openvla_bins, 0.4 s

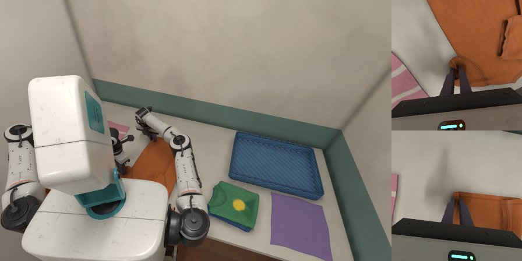R -257 51 1184, 2 50 87, 97 21 -14, 14. L -379 211 1008, -6 72 69, 78 47 -41, 13. Base. Camera 887, 7 -72 -69

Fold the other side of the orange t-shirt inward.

132 129 127 128 127 129 14 130 129 127 127 127 129 13 128 128 128
